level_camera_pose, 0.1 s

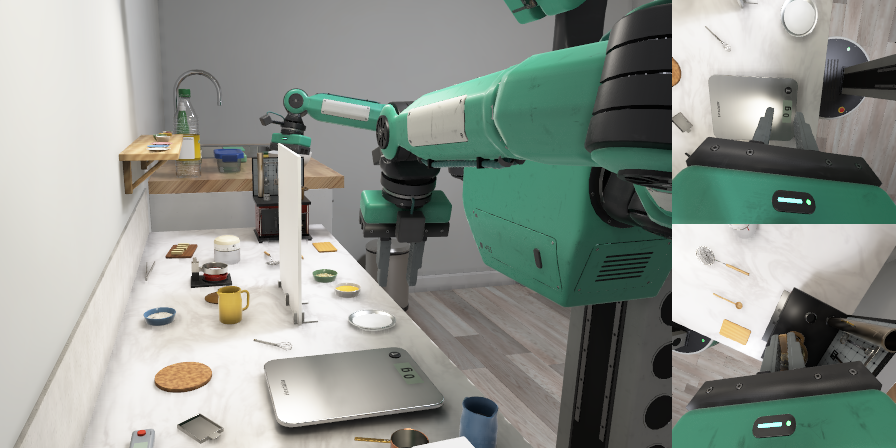R -138 236 1529, -16 97 -18, -76 0 65, 11. L 87 248 738, -4 97 25, 99 1 11, 30. Base. Camera 405, 0 23 97, 100 -1 0
R465559632484597482424500565011 L522562434496597525599501511030 B500500500

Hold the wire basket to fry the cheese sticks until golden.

R465559632485597482424500565008
